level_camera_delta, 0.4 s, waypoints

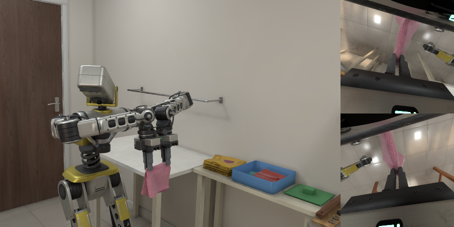R -72 411 1176, 9 99 -9, 69 -13 -71, 8. L -1 410 1248, 10 99 -10, -70 14 70, 10. Base. Camera 649, 1 16 99, 100 -4 0

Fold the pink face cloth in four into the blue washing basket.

R500500499500500500499 L501500500500500500497 B618500499
